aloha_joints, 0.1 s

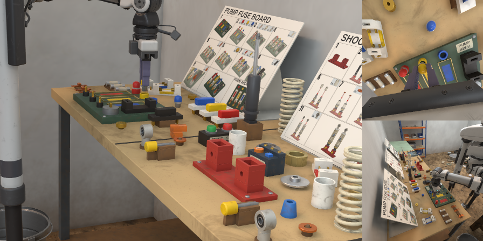R joints -34 103 88 124 78 84 134, 592 -193 840, 1 -1 -100, -69 -73 0, 21. Torso joints 528. Base. Camera -802 -1135 1208, 83 48 -28, 52 -85 6
[-0.597, 1.797, 1.535, 2.158, 1.370, 1.464, 2.342, 0.19, 0.528, 0.000, 0.000, 0.000]

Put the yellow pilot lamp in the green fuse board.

[-0.597, 1.795, 1.538, 2.158, 1.373, 1.462, 2.342, 0.00, 0.528, 0.000, 0.000, 0.000]
